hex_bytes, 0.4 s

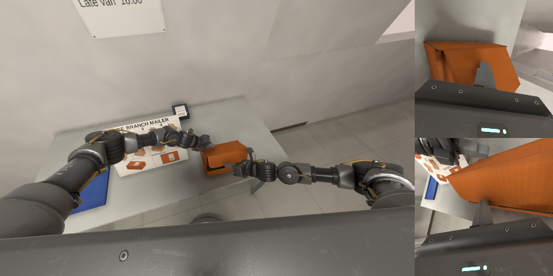R 106 679 315, -69 60 41, 70 42 57, 0. L 29 688 445, 68 69 27, 70 -71 7, 0. Base. Head -4 54. Camera 1616, 0 81 59, 100 0 0

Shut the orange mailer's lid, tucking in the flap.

7DE88A8CC8088137E6FF77EE7EE815800800800FFF800800800800800
